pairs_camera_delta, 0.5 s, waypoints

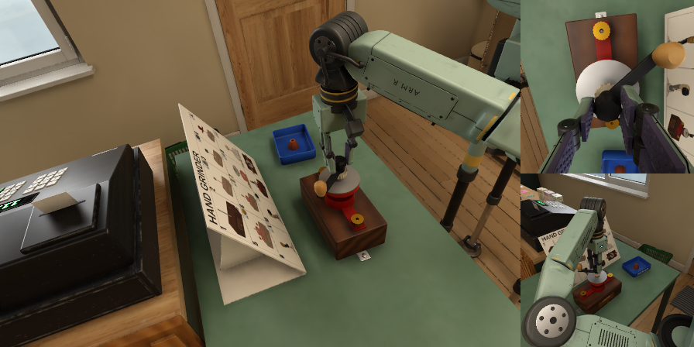R 163 -32 670, 17 71 69, -97 25 -1, 28. Base. Camera 672, -17 -70 -69

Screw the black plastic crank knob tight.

position x=+0 y=+0 z=+0 rotation rx=+11.6 ry=+47.3 rz=+46.2 grip=-28
